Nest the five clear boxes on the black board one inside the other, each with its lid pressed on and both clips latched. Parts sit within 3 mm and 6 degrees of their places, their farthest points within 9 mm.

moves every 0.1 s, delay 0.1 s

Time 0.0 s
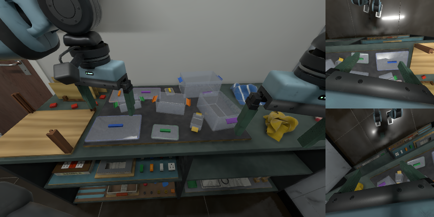C539 R558553291500600501403500523110e622513250 L467558316500600500403500522110e394516295

hold
B504500497
B514501489
B528501478
B541501467
B551502459
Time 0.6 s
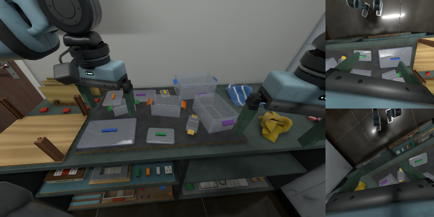C539 R558553291500600501403500523110e621513250 L468558316500600500403500522110e393516293

B558502454
B561501452
B559501453
B555501456
B548501462
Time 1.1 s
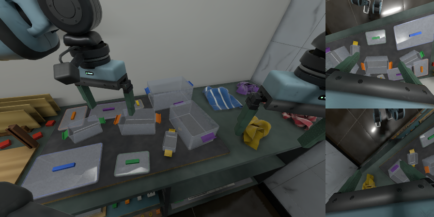C539 R558553291500600501403500523110e621513248 L467558316500600500403500522110e392516290

B537501470
B524501480
B510501491
hold
hold
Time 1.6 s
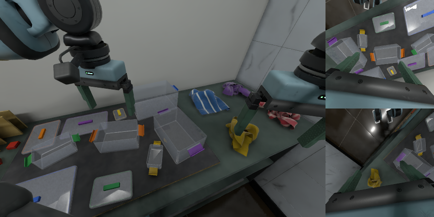C539 R558554291500600501403500523110e622513249 L467558315500600499403500522110e394516295

hold
hold
hold
hold
hold
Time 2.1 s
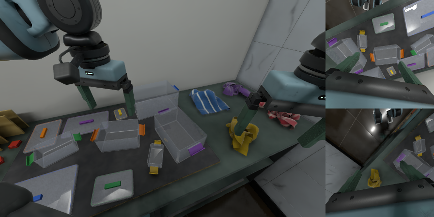C539 R558553291500600501403500523110e622513250 L467558316500600500403500522110e394516295

R499501500499501501460 L499500501500499500470
R499503502498503503460 L498501505
R498505503496506506460 L495505511500497500500
R497507504494509508460 L491510516500495500500
R495509505493510510460 L488518523500492500500
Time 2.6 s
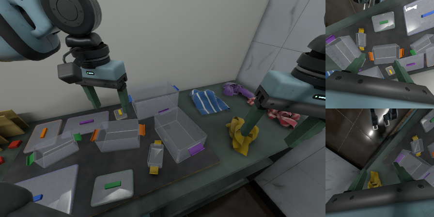C539 R557555291493600496405495530068e623515250 L466559319500600500402500519080e393517295

R494510506492511511460 L485525529500490500500
R494510506492512511460 L483529533500490500500
R494510506492512511468 L483531534500489499500
R495509506492512512500 L483532534501489500500e497512502
R495509506492512512500 L482532534501489500500
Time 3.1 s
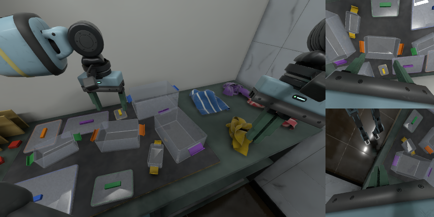C539 R554560295471595485416482552000e625522251 L457574335500600499400500500080e390525296

R495509507492512511500 L482532534500489500500
R494509507492512511500 L482532535500489500500
R494508508492512511500e505510497 L483532535501489500500
R494508507492512512500 L483532534501489500500
R495508507492512512500 L483532534501489500500
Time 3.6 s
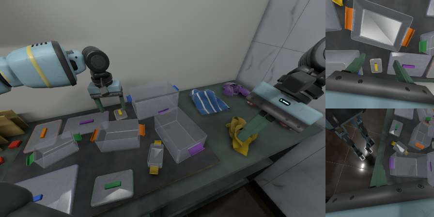C539 R551565299447583481435476572000e628529250 L446593354500600499402500479080e391533299

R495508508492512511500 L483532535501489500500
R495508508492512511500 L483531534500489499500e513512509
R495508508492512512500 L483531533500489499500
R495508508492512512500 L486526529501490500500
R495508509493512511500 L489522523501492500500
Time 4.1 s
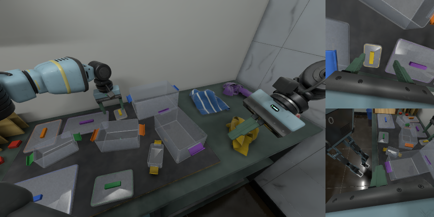C539 R548569303426565484460477588000e631538248 L436610372500600499409500459080e398541305

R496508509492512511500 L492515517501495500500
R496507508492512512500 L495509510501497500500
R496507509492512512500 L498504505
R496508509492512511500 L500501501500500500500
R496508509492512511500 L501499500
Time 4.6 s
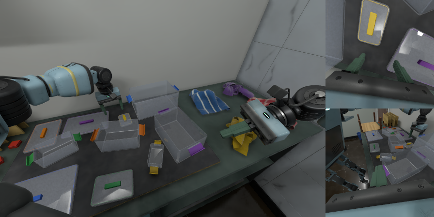C539 R546574308411546494485485598000e634547246 L432616379500600500412500452080e404546308

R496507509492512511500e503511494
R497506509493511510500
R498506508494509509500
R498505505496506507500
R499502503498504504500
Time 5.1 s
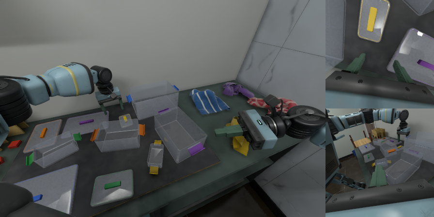C539 R544577313404528507507498600000e635554243 L433616379500600500412500453080e404546308

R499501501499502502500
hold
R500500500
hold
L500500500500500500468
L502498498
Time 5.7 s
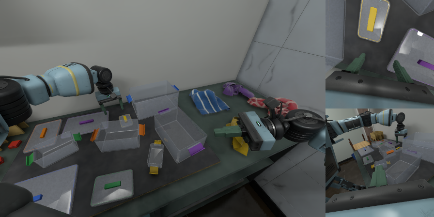C539 R544578313404526509509500600000e635555242 L433616379500600500412500453080e404546308

L505495495
L511493488500501500500
L518492481
L525493475499502501500e494489496
L529494471
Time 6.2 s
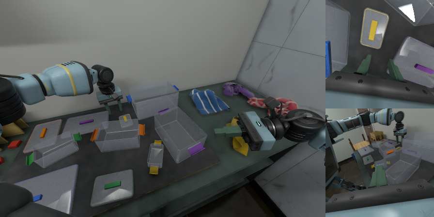C539 R544578313404526509509500600000e635555242 L438613374500600500412500453048e401543307

L527497473499502500500
L520499479
L512500487
L506501493500501500500
L503501497
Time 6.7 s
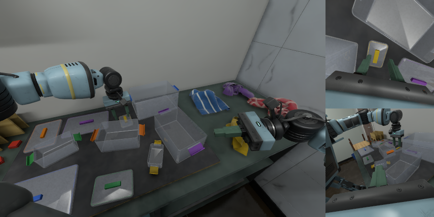C539 R544578313404526509509500600000e635556242 L450612362500600499410499456048e399541306

hold
hold
L501504500
L501508500
L501510500
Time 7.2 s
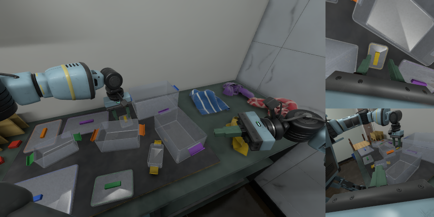C539 R544578313404526509509500600000e635556242 L451612361500600500410500457048e399541306

L501510501
L501509501
L500508500
hold
hold
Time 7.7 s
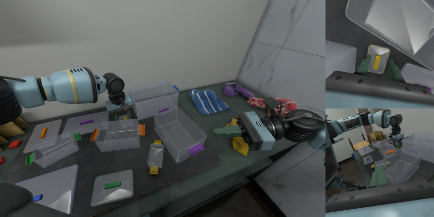C539 R544578313404526509509500600000e635556242 L451617361500600499410499457048e400543306

L500500500500499500460
L500500500500499500460
L500500500500500500460
L500500500500500500471
hold
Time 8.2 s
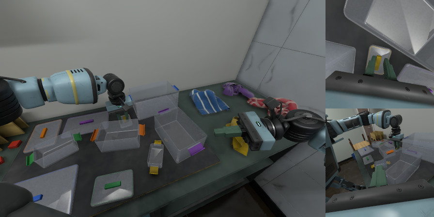C539 R544578313404526509509500600000e635556242 L451618361500600499410499456015e400544306

hold
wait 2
L500497500
L500492500
L500482500e499490499
L500474500e499484498
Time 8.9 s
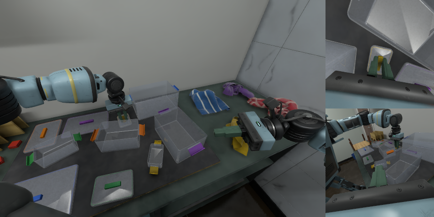C539 R544578313404526509509500600000e635555242 L451615361500600499410499456012e400543306

L500463500500501500500
L500456499
L504457494500502500500
L508461489500503500500
L515469482500505500500
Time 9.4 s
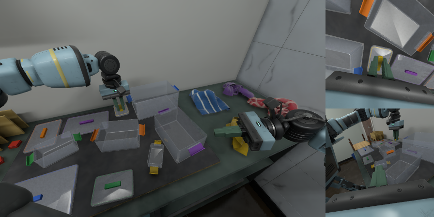C539 R544578313404526509509500600000e635556242 L453594359500600500409500458012e399534304

L521479475499507501500e503485498
L526488469499510501500
L530495464500511500500
L532500462500511500500
L533502462499511500500
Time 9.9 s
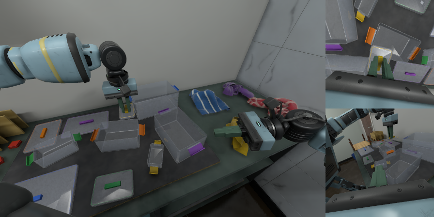C539 R544578313404526509509500600000e635556242 L466586343499600500404499473012e400528303

L533505462499512500500e515495506
L532506462500512500500
L532506462500511499500
L531507463499511499500
L528510467499510500500
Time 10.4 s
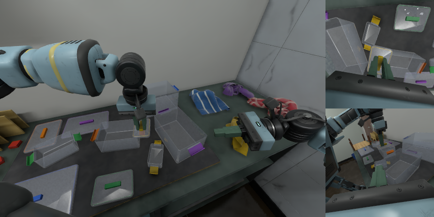C539 R544578313404526509509500600000e635556242 L485588323500600500400500495012e408526307

L524515473500508500500
L517522481500506500500e518504506
L510527488500504500500
L505528494
L502526498
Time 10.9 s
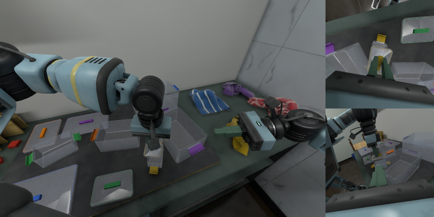C539 R544577313404526509509500600000e635555242 L495599311499600500400499508012e419528311

L500520500
L500511500
L500505500
hold
hold
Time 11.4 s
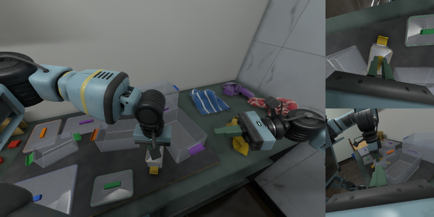C539 R544577313404526509509500600000e635555242 L495606311499600500400499508012e420533312

hold
L501501500499500500500
L503504500499500499500
L502507500
L500509500
L500510500
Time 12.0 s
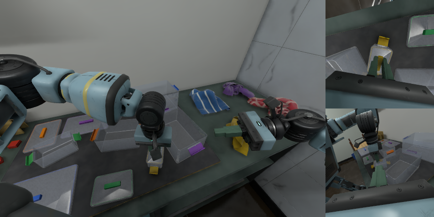C539 R544577313404526509509500600000e635555242 L496609310500600499400500508012e420534313

L501510501
L500509501
L500509500
hold
hold
R496500503 L500508500
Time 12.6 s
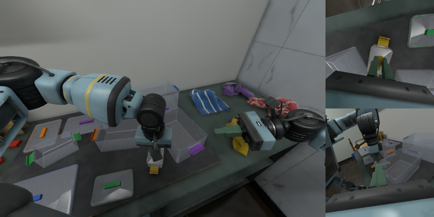C539 R544577313404526509509500600000e635555242 L496610311500600499400500508012e421535313

R490500506 L500505500
R482500510500498500500 L500498500
R473499515500497500500 L500488500e499489499
R463499519500497500500 L500472500
R457499521500497500500 L499462500
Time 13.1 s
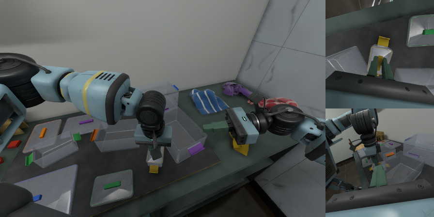C539 R534577318404526506506500600000e631556249 L496606311500600499400500508012e420534312

R454500523500497500500e467499538 L497456500
R454500524500496500500e463498537 L494453502
R454499523500496500500e460500535 L487454504500498501500
R453499523500497500500e458503531 L480459505500496501500
R453499522501497500500e456501528 L471463508500495500500
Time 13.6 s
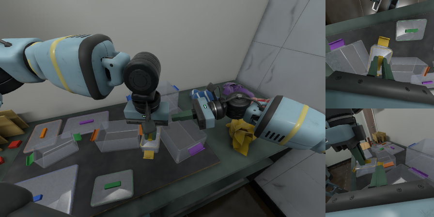C539 R508577331403526498498500600000e611557270 L492582312500600499400500505012e416523309

R455501519501497500500 L465468510500494500500
R461502515500498500500 L466473509500494500500
R468503510500499500500 L472478508500495500500
R478503505 L480485506500497501500
R487502502500500500500 L488491503500498501500
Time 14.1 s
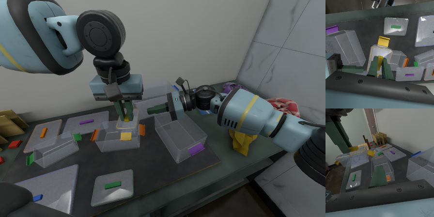C539 R487578339404526494493499600000e589558282 L475566317500600499400500495012e401519301

R495501501 L495496501
hold
hold
R487499498
R474497495
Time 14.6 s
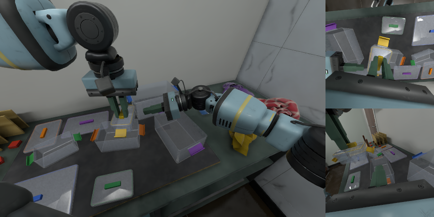C539 R484578339404526494494500600000e585559283 L473565317500600499400500494012e398518299

R469496494
R472494496
R483488499
R494481503
R500479506e496484502
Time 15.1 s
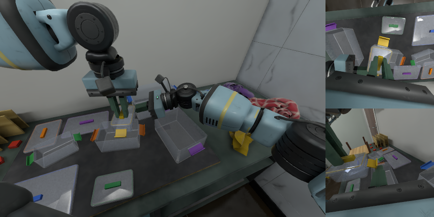C539 R471574337404526494494500600000e577557285 L473565317500600499400500494012e398518299

R500479504
R500483499
R501486491
R502488484
R502491482
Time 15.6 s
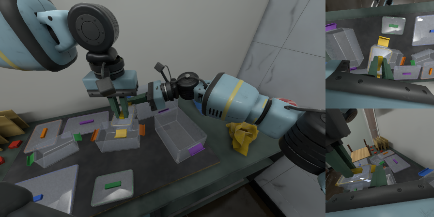C539 R471565336404526494494499600000e578550285 L473565317500600499400500494012e398519299

R500494485
hold
L498503506
hold
hold
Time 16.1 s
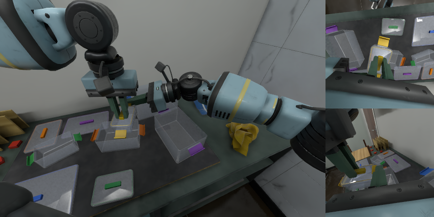C539 R472564334404526497496499600000e582548284 L473564316500600498400500495012e398518299

R499499498
R501501504
R509505510
R518509513
R526512506 L500500502
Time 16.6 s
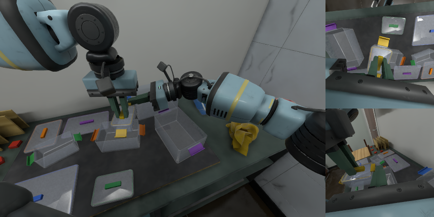C539 R474565337404526494494499600000e581550285 L473565317500600499400500494012e398519299

R529513492 L500500504
R521516474e535505488 L500500508
R509517459 L500500512
R503517453 L499499515e503498501
R499515455 L499499515
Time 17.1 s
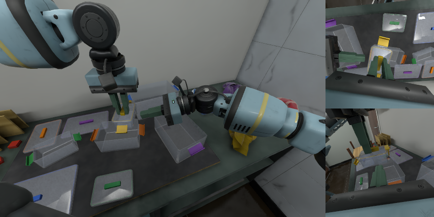C539 R484573325404526494494499600000e595553280 L472565322500600499400500494012e399519300

R488512466 L500500513
R476507480 L500501510
R471502492 L499500506
R474498498
R486490498
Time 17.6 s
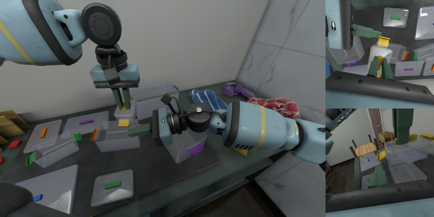C539 R475577312404526494494500600000e597555279 L472565327500600499400500494012e400519301

R497482496
R501479495
R500479496
R500482501
R500485509
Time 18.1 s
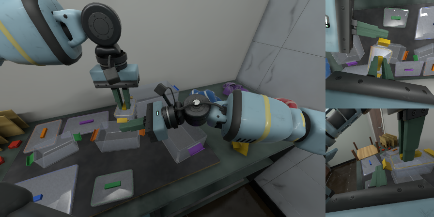C539 R472568310404526494494500600000e595548280 L472565327500600499400500494012e400519301

R500488516
R499491518
R499494514
R500496510
hold
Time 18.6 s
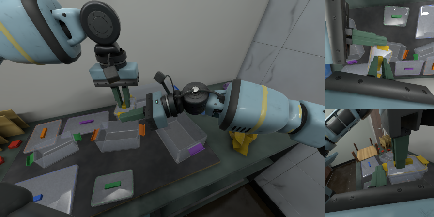C539 R472564315404526492492500600000e592546281 L472564328500600500400500494012e400519300

hold
R501498505
R502499502
R504500497
R509501493e511495495
R517503491
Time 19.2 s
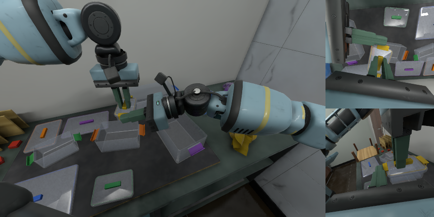C539 R473564314404526493493500600000e593546281 L472565327500600499400500494012e400519301

R525505490
R534506496500501500500
R540505502500503500500
R542504509500505500500
R541502514500506500500
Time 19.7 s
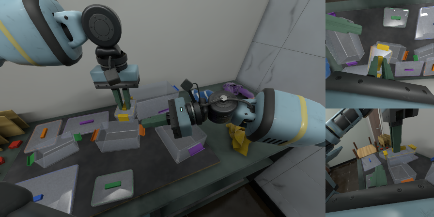C539 R490567312403526497497500600000e607547274 L472565327500600499400500494012e400519301

R536501516500507500500
R530500516500507500500
R521500512500505500500
R512500507500503500500
R506500503
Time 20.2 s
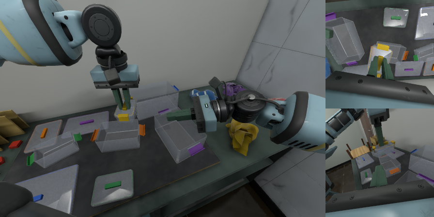C539 R507567320404525508509499600000e618549265 L472565327500600499400500494012e400519301

R502500501
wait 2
B499500500
B497501500
B495502500
hold
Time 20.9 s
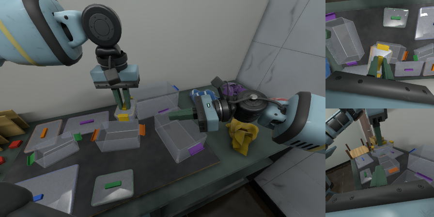C539 R508567320404525509509500600000e618549264 L472565327500600499400499494012e400519301

hold
hold
B499500500
hold
B498501500
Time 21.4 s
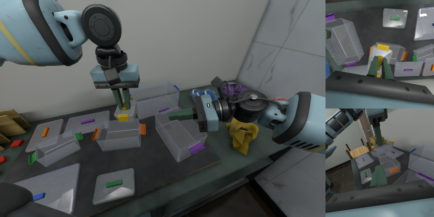C539 R508567320404525509509500600000e618549264 L472565327500600499400499494012e400519300

hold
B498501500
B498501500
B497501499
B497501499
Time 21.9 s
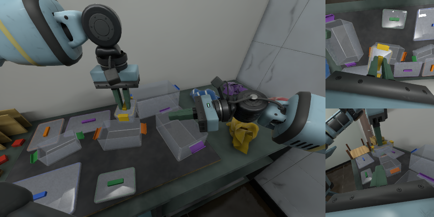C539 R508567320404525509509499600000e618549265 L472565327500600499400500494012e400519301

B497501500
B497501500
B496501500
B496501500
B496502500
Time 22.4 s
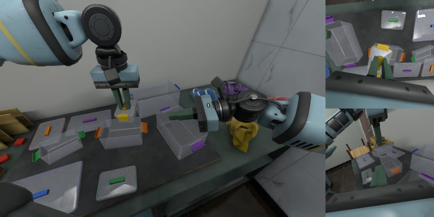C539 R508567320404526509509499600000e618549265 L472565327500600499400500494012e400519301

B496502500
B495502500
B495502500
B495502499
B495501499
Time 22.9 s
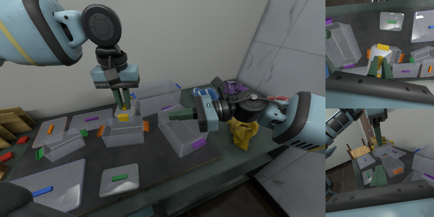C539 R508567321404526509509499600000e618549265 L472565327500600499400500494012e400519301

B495501500
B495502500
B495502500
B495502500
B495502500
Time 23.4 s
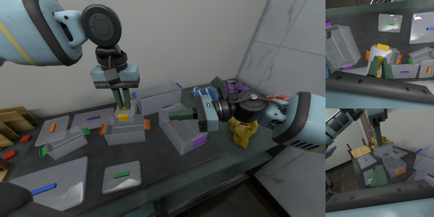C539 R508567321404526509509499600000e618549265 L472565327500600499400500494012e400519301

B495502500
B495502500
B496502499
B496502499
B495502500
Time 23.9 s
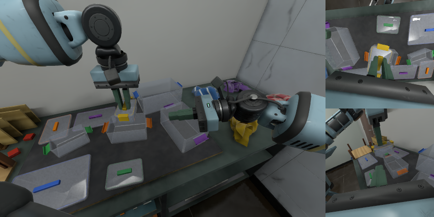C539 R508567321404526509509499600000e619549265 L472565327500600499400500494012e400519301

B495501500
B496501500
B496502500
B496502500
B496501500
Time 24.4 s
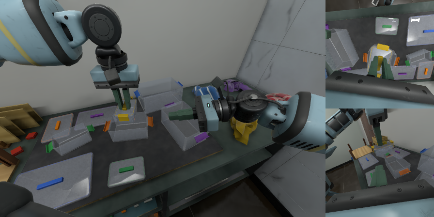C539 R508567321404525509509499600000e618549265 L472565327500600499400500494012e400519301

B497501500
B497501500
B497501499
B497501499
B498501500
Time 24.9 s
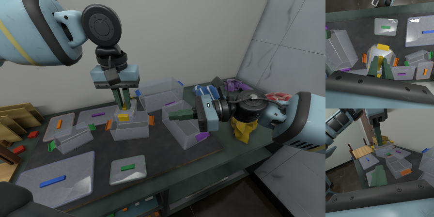C539 R508567320404526509509499600000e618549265 L472565327500600499400500494012e400519301

B498501500
hold
B499501500
B499500500
B499500500
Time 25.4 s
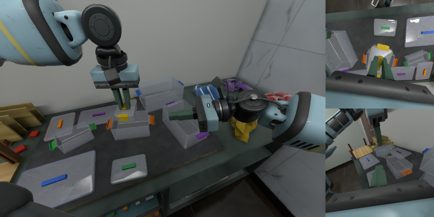C539 R508567321404525509509499600000e618549265 L472565327500600499400500494012e400519301

hold
B497501500
B489504500
B483506499
B486505499
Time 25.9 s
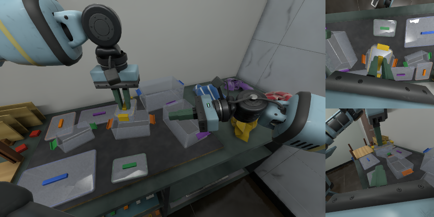C539 R508567320404525509509500600000e618549264 L472566327499600499400499494012e400519300

hold
hold
hold
hold
hold
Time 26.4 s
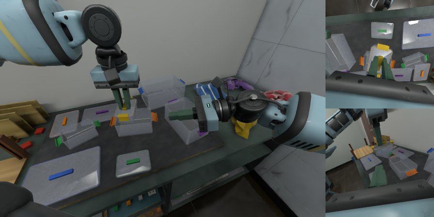C539 R508567320404525509509500600000e618549264 L472566327499600499400499494012e400519300

hold
hold
hold
hold
hold
